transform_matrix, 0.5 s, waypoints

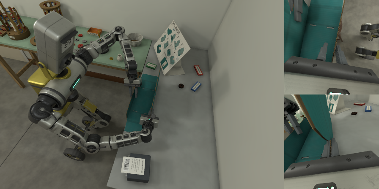R 561 64 54, -2 96 -26, 100 3 3, 2. L 416 141 66, 22 -46 -86, -97 -2 -24, 26. Base. Camera 572 -483 907, -10 61 -79, 97 24 7
right matrix: -0.040 0.999 -0.017 0.561 0.261 0.026 0.965 0.064 0.965 0.034 -0.262 0.054; gripper: 0.002
left matrix: -0.099 -0.969 0.225 0.416 -0.885 -0.017 -0.465 0.141 0.455 -0.245 -0.856 0.066; gripper: 0.026
base: 0.000 0.000 0.000

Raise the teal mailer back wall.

right matrix: -0.040 0.999 -0.020 0.560 0.264 0.030 0.964 0.064 0.964 0.033 -0.265 0.052; gripper: 0.000
left matrix: -0.100 -0.969 0.228 0.476 -0.885 -0.018 -0.465 0.142 0.454 -0.248 -0.856 0.042
